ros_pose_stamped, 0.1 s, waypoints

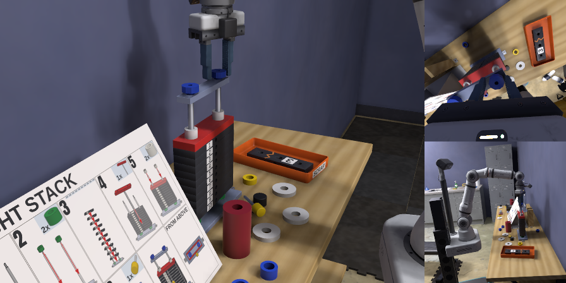R 535 -143 1133, 0 0 -100, -64 -77 0, 42. Camera 347 801 1378, 19 -90 -39, -98 -21 0
pose: {position: {x: 0.5349, y: -0.1430, z: 1.1330}, orientation: {x: 0.940, y: -0.340, z: 0.001, w: 0.001}}
gripper: {position: 0.0424}

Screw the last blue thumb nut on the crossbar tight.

pose: {position: {x: 0.5351, y: -0.1430, z: 1.1335}, orientation: {x: 0.938, y: -0.348, z: 0.001, w: 0.001}}
gripper: {position: 0.0025}
